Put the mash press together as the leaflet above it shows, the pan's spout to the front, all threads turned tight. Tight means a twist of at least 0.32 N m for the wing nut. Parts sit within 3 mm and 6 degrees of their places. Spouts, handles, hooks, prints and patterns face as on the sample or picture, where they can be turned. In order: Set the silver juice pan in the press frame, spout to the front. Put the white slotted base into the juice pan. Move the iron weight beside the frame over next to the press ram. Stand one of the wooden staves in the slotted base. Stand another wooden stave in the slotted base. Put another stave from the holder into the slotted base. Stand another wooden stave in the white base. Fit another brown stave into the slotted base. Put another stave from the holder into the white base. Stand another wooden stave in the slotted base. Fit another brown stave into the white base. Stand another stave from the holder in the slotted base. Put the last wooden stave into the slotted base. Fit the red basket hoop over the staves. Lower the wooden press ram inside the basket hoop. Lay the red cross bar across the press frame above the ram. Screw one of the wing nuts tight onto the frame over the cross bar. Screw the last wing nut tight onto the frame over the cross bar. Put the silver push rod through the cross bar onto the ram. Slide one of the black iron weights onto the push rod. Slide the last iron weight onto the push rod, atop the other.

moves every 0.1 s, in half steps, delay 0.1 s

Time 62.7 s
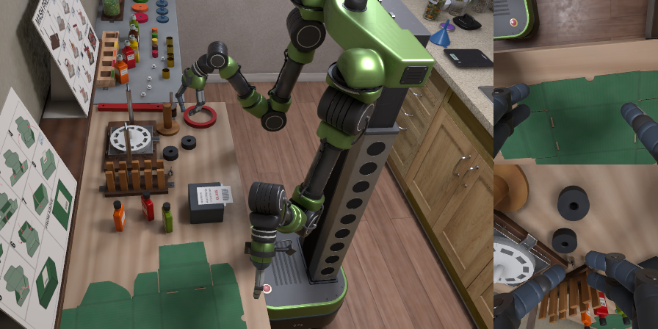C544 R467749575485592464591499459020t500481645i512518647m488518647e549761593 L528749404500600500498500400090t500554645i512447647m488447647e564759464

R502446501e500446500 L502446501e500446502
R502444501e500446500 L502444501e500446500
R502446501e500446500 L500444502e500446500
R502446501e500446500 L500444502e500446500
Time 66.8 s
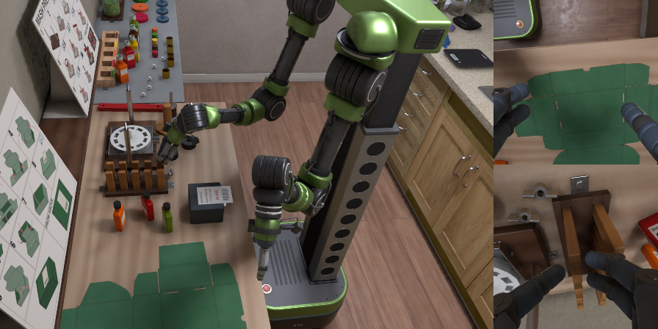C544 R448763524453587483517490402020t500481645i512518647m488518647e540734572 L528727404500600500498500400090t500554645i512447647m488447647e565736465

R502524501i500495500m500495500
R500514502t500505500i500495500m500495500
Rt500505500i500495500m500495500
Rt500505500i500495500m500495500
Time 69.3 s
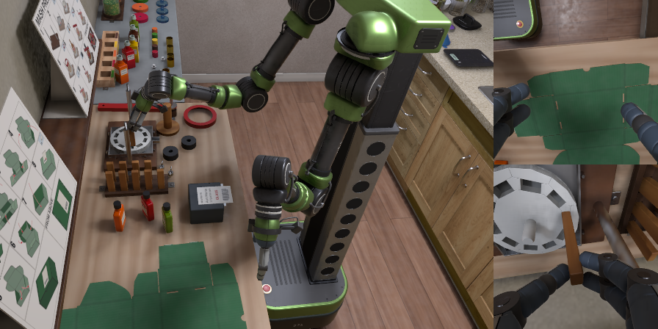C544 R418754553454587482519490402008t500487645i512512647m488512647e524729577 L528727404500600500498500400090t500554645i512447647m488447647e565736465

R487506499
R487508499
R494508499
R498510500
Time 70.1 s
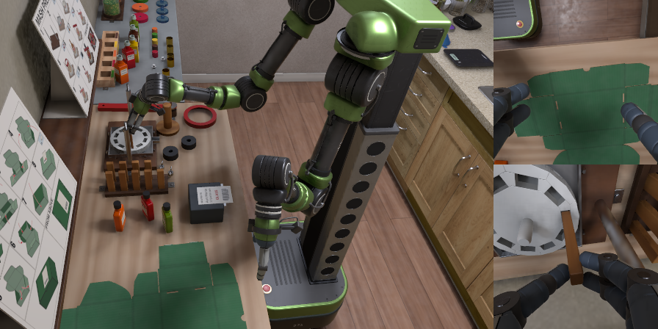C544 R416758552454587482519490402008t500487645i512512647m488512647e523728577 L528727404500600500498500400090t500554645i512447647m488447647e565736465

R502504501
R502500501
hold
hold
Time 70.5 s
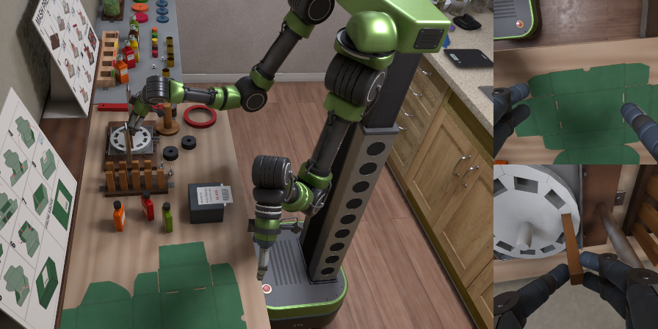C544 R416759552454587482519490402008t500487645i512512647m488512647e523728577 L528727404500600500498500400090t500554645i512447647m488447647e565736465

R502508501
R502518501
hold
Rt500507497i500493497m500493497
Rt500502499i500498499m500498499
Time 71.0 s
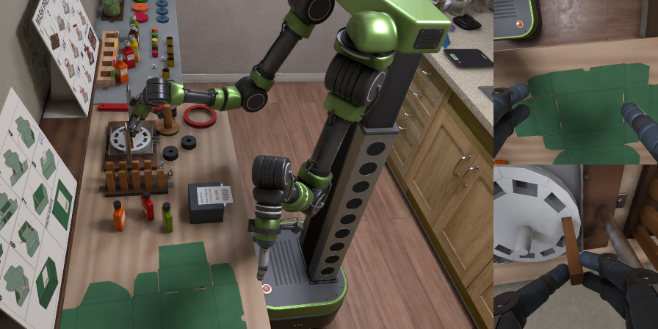C544 R416761552454587482519490402008t500487645i512512647m488512647e524729577 L528727404500600500498500400090t500554645i512447647m488447647e565736465

R501498504t500499500i500501500m500501500
R501496504t500498500i500502500m500502500
R500490502t500497500i500503500m500503500
R500472500t500497500i500504500m500504500
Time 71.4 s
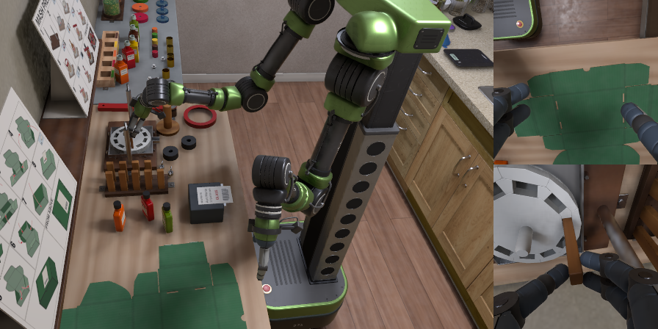C544 R416761553454587482519490402011t500485645i512513647m488513647e524729578 L528727404500600500498500400090t500554645i512447647m488447647e565736465

R500454500499500502500i500505500m500504500
R503440503i500503500
R512440507500500500500t500499500
R535452508501498494500t500499500
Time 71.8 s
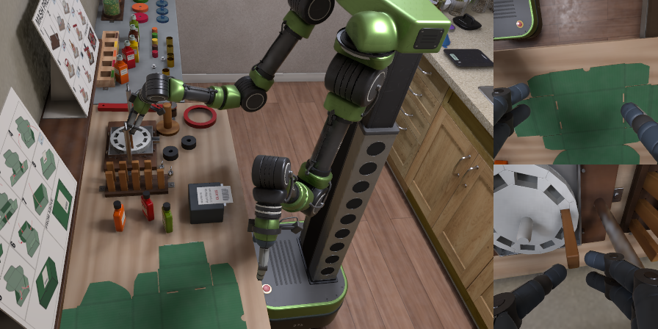C544 R416755552453586482519490402018t500482645i512518647m488517647e523728577 L528727404500600500498500400090t500554645i512447647m488447647e565736465

R558468502502498489500
R573484480504498485500
R573492451508498482500
R556502416511500479500
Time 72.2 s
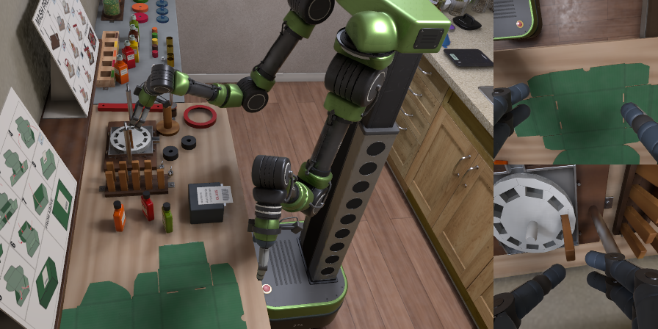C544 R425749551458589483519490402019t500481645i512518647m488518647e525729576 L528727404500600500498500400090t500554645i512447647m488447647e565736465

R537510388515500476500
R517514368514502474500
R505518361514502472500
R497522359512502472500
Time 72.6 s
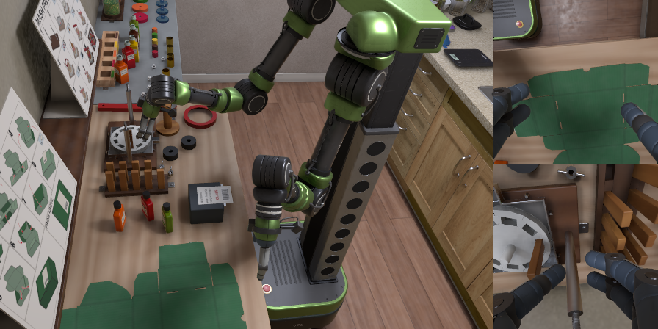C544 R431751533471595490518495402019t500481645i512518647m488518647e518722564 L528727404500600500498500400090t500554645i512447647m488447647e565736465

R492528366512502474500
R490532389510502481500
R491536420507502486500
R496538458
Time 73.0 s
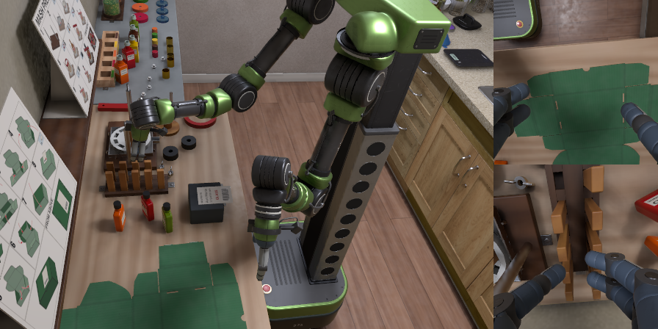C544 R429755514483598497516500401019t500481645i512518647m488518647e510709551 L528728404500600500498500400090t500554645i512447647m488447647e565736465

R500538484
R502536500
R503532503498500500500
R501530504
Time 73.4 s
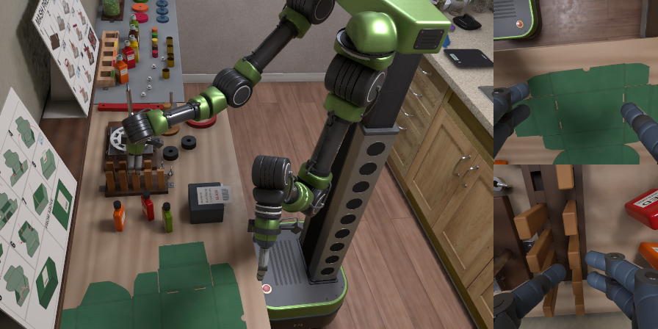C544 R429762508486599499516501401019t500481645i512518647m488518647e506702547 L528728404500600500498500400090t500554645i512447647m488447647e565736465

R501528504
hold
R503508503
hold
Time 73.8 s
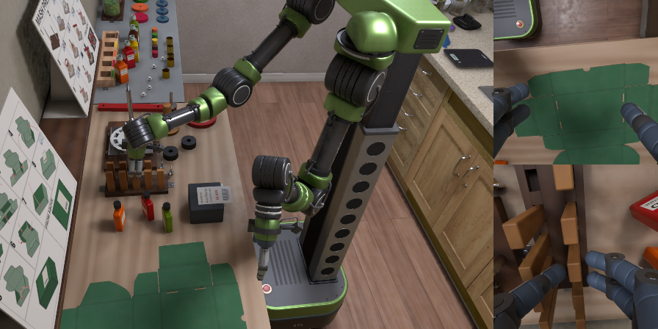C544 R429767508486599498516500401019t500481645i512518647m488518647e506702547 L528728404500600500498500400090t500554645i512447647m488447647e565736465

R503500503
hold
hold
hold
Rt500504500i500494500m500495500
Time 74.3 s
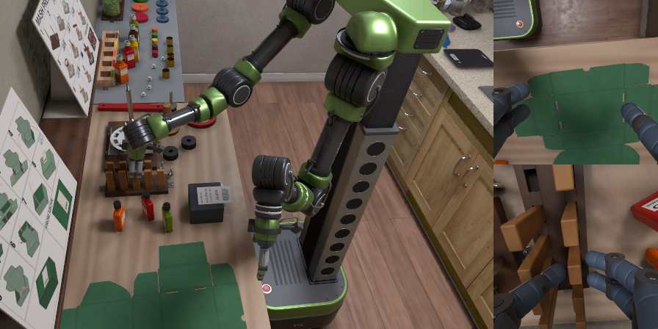C544 R429767508486599498516500401019t500481645i512518647m488518647e506702547 L528727404500600500498500400090t500554645i512447647m488447647e565736465

R503500503
Rt500504500i500494500m500495500
Rt500504500i500494500m500495500
R503498503t500499500i500497500m500495500
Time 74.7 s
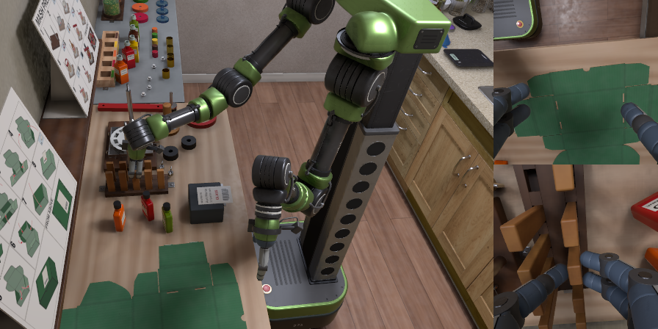C544 R429767508486599498516500401010t500485646i512512647m488513647e506702547 L528727404500600500498500400090t500554645i512447647m488447647e565736465

R503494503t500501499i500498499m500499499
R505474503t500505498i500496498m500497498
R505446503t500511496i500494497m500495497
R506416509496496501500t500512495i500492496m500493497
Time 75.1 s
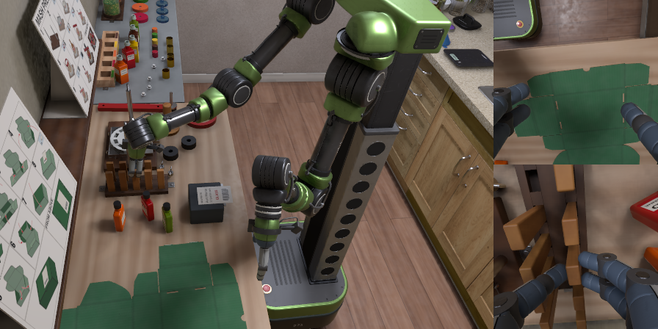C544 R429765508486599498516500401009t500485645i512511647m488512646e506702547 L528728404500600500498500400090t500554645i512447647m488447647e565736465

R506394517492486500500t500511496m500492497
R505382528487478499500
R503380536485470499500t500509497i500491497
R503398553487468499500
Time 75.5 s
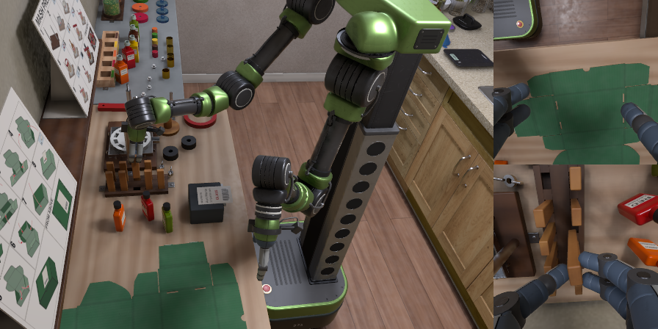C544 R429749511486599492524495403008t500487645i512511646m488512646e508707550 L528728404500600500498500400090t500554645i512447647m488447647e565736465

R502424569493466498500
R500460593498466499500
R499492614502464500500
R495522631504462501500
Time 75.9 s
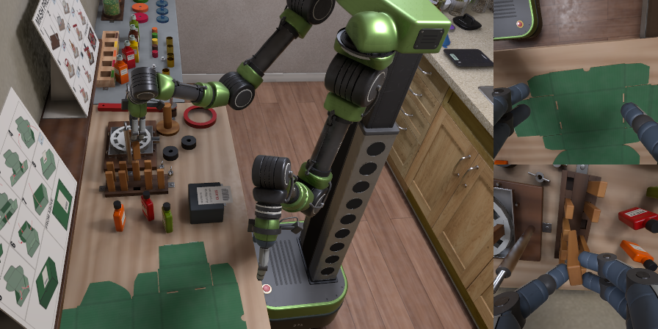C544 R429737522489598485542491410008t500486645i512511647m488512646e509712557 L528728404500600500498500400090t500554645i512447647m488447647e565736465

R490540638507462502500
R486556637507462502500
R480564630507462504500
R479568608507468502500
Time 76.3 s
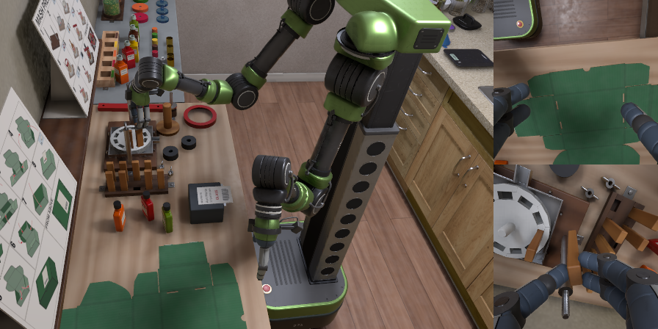C544 R427744544492599486560494421008t500486645i512511647m488512646e514721569 L528727404500600500498500400090t500554645i512447647m488447647e565736465

R481564583505474503500
R488544550
R496524526
hold
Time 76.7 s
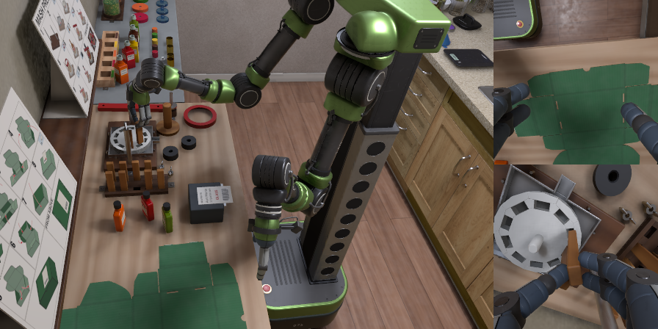C544 R424754557493599488571497430008t500486645i512511647m488512646e518726578 L528727404500600500498500400090t500554645i512447647m488447647e565736465

hold
hold
R500502498
R495506495
R495508495500502502500
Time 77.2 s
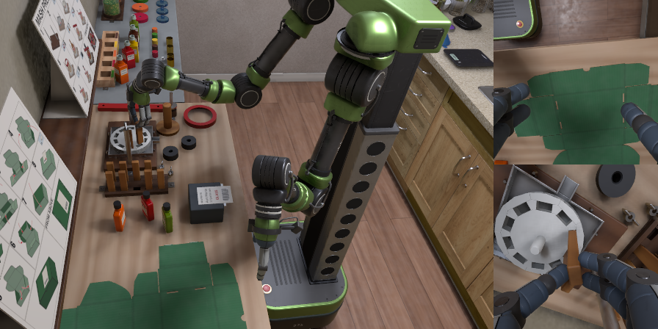C544 R424754557492599488571497430008t500486645i512511647m488512646e518726578 L528727404500600500498500400090t500554645i512447647m488447647e565736465

R497508497
R500510500
R502512501500500500500
R502514501
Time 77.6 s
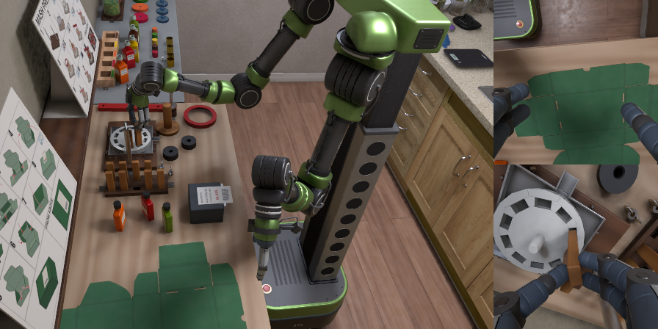C544 R423756556492599488571498429008t500486645i512511647m488512646e518726578 L528727404500600500498500400090t500554645i512447647m488447647e565736465

R502514501
hold
hold
hold
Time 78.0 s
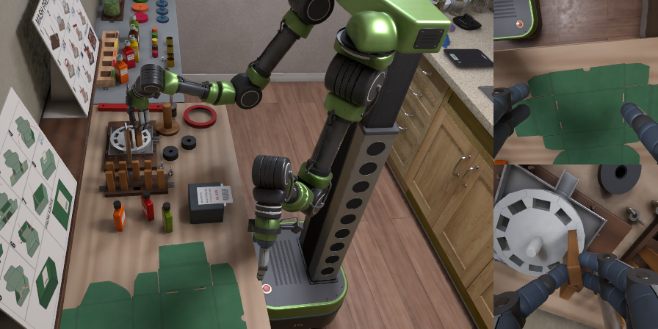C544 R423758556492599488571498429008t500486645i512511647m488512646e519726578 L528727404500600500498500400090t500554645i512447647m488447647e565736465

hold
R503510503
R503518503
R503518503
R500508502t500507497i500493497m500494498
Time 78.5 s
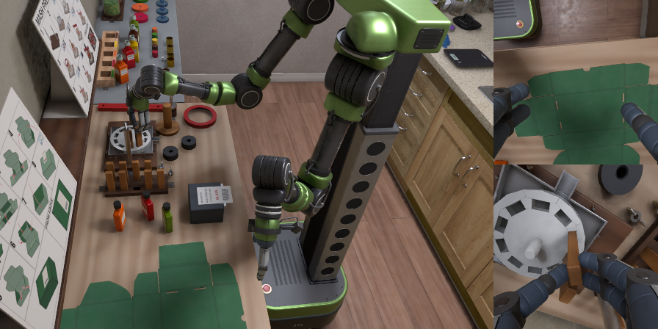C544 R423760556492599489571498429008t500486645i512511647m488512646e519727578 L528727404500600500498500400090t500554645i512447647m488447647e565736465

Rt500502499i500498499m500498499
R500496502t500499500i500501500m500501500
R502494501t500498500i500502500m500502500
R502490501t500497500i500503500m500503500
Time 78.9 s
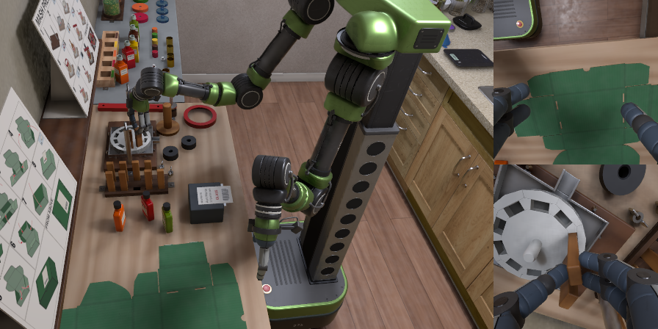C544 R423761556492599488571498429010t500485645i512512647m488513646e519727578 L528727404500600500498500400090t500554645i512447647m488447647e565736465

R501472506500498500500t500497500i500504500m500504500
R501454506i500505500
R503442497500502500500
R509446479502512500500
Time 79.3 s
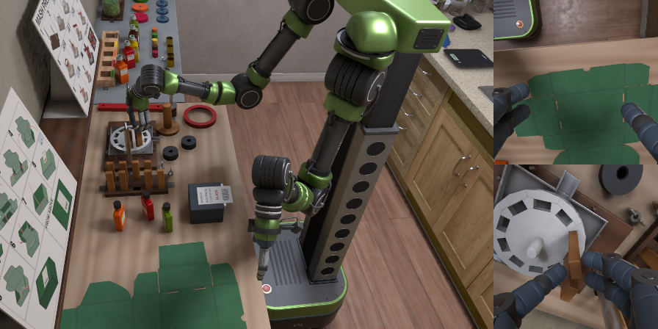C544 R423757557492599488571498430017t500482645i512516647m488516647e519726578 L528727404500600500498500400090t500554645i512447647m488447647e565736465

R520460448506528501500m500501500
R530478421510542500500t500499500
R538496392511556495500
R536506376511564493500
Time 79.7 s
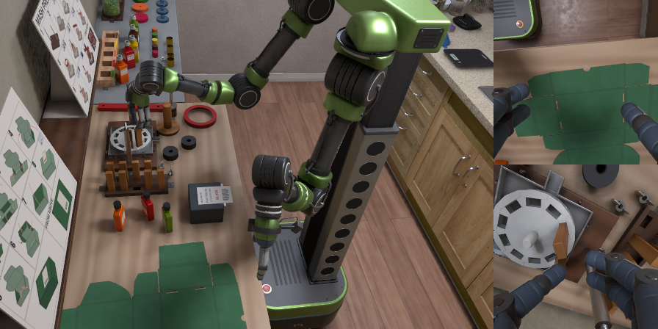C544 R425750550491599492562499422019t500481645i512518647m488518647e516724573 L528727404500600500498500400090t500554645i512447647m488447647e565736465

R524518371508566490500
R511526378505562488500
R492536399503550487500
R480542427499536488500
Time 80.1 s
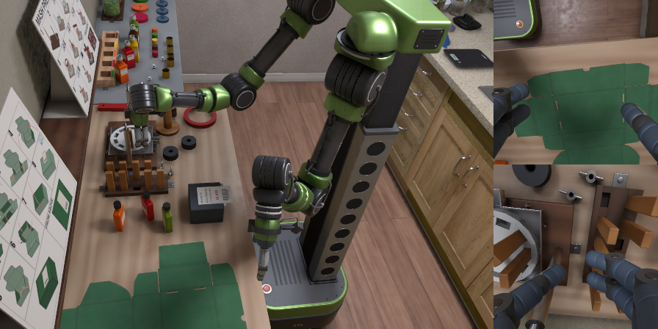C544 R430753529494600500530502405020t500481645i512518647m488518647e510714559 L528728404500600500498500400090t500554645i512447647m488447647e565736465

R482548459498520492500
R490552486
R498552500
R501546506
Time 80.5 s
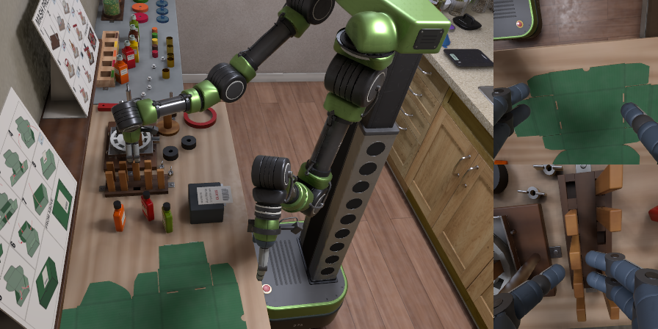C544 R427761520500600501515501401020t500481645i512518647m488518647e501700551 L528728404500600500498500400090t500554645i512447647m488447647e565736465

R501530504498498500500
hold
hold
hold
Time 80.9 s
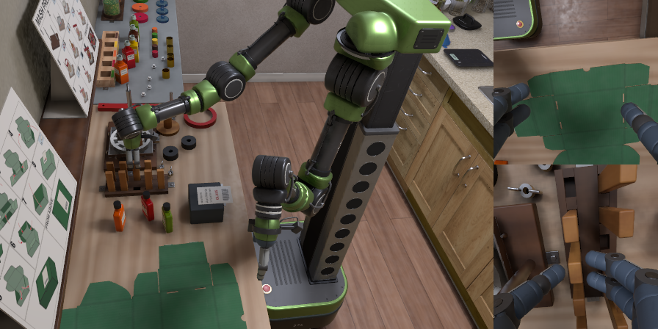C544 R427767520500600500515500401020t500481645i512518647m488518647e500699551 L528727404500600500498500400090t500554645i512447647m488447647e565736465

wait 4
R503498503
hold
hold
R505498505t500503500i500495500m500496500
R505500505500502500500t500504500i500494500m500495500
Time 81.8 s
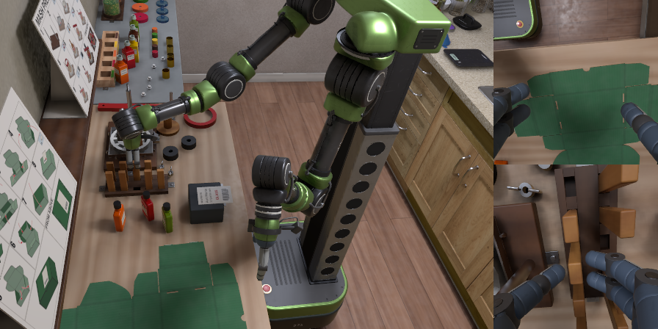C544 R426767520500600500516500401020t500481645i512518647m488518647e501699551 L528728404500600500498500400090t500554645i512447647m488447647e565736465

Ri500494500m500495500
Rt500504501i500494500m500495500
Rt500504501i500494500m500495500
R504494501t500499500i500499500m500497500
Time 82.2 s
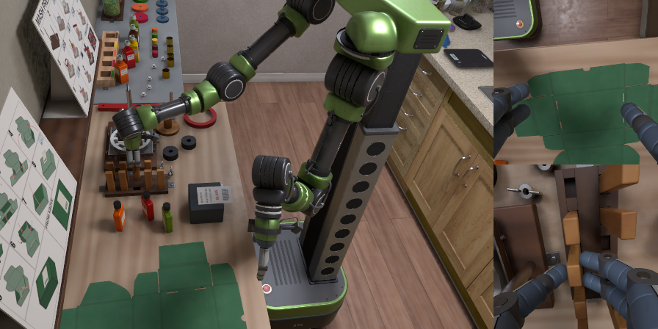C544 R427767520500600500515500401010t500485646i512512647m488513647e501700551 L528727404500600500498500400090t500554645i512447647m488447647e565736465

R504476499t500504498i500496498m500497499
R503454497500502500500t500509496i500493497m500494497
R509444512500498502500t500512495i500491496m500493496
R517448535503492503500
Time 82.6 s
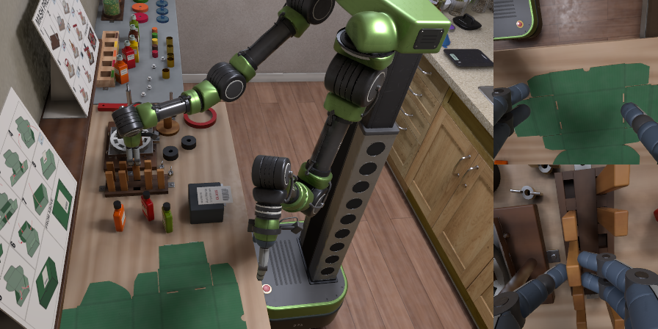C544 R427762520500600500514500401008t500486645i512511647m488511647e501701551 L528728404500600500498500400090t500554645i512447647m488447647e565736465

R530458571503480503500t500511496i500491496m500492497
R534464599502466501500
R538470621503454497500
R532476632502444493500
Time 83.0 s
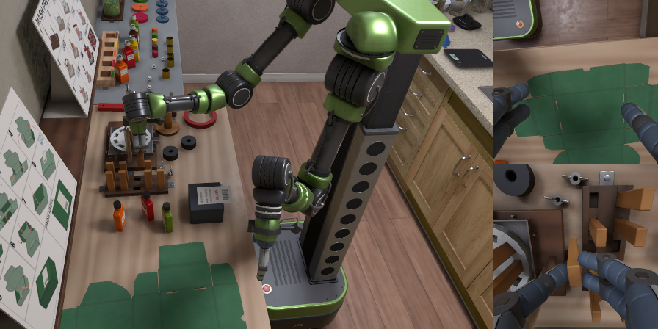C544 R432756533498600501530502405008t500486645i512511647m488511647e510715561 L528727404500600500498500400090t500554645i512447647m488447647e565736465

R525480638503438489500
R517482638505434488500
R499484630506434490500
R479486618506436492500
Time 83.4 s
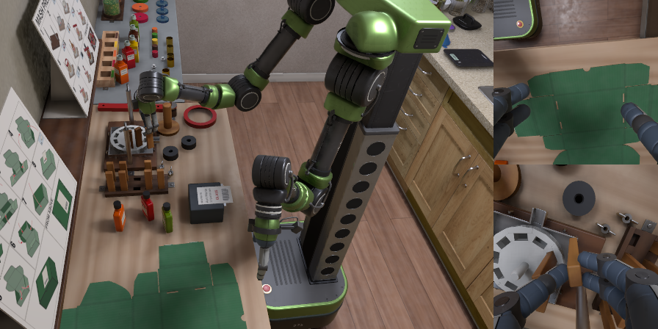C544 R435753552503600503558501419008t500486645i512511647m488511647e517723570 L528727404500600500498500400090t500554645i512447647m488447647e565736465

R448488607507438496500
R425488597506438499500
R404492581503438503500
R397496560499440504500
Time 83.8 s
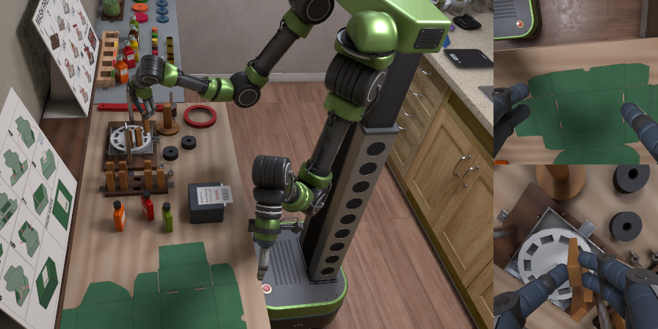C544 R426751570504600507583501444007t500486645i512511647m488511647e517725579 L528727404500600500498500400090t500554645i512447647m488447647e565736465

R397506527493444504500
R399512498488450503500
R408518475485458499500
R422520466487468497500
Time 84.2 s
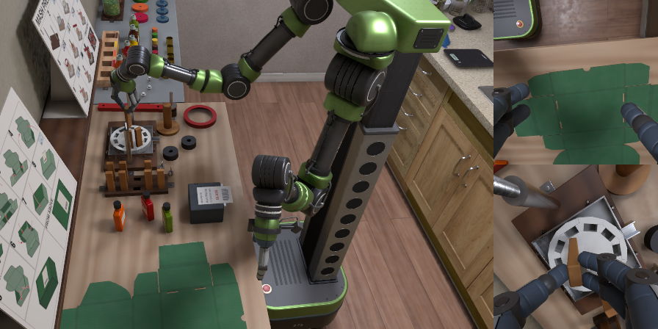C544 R409752574501600505596500473007t500486645i512511647m488511647e508720583 L528727404500600500498500400090t500554645i512447647m488447647e565736465

R450514473491480498500
R475508483
hold
hold
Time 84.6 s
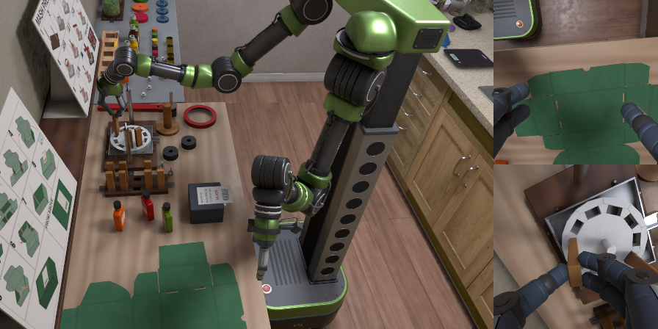C544 R400755570502600500599498484007t500486645i512511647m488511647e500714583 L528728404500600500498500400090t500554645i512447647m488447647e565736465

R504498501498500500500
hold
R502498501
hold
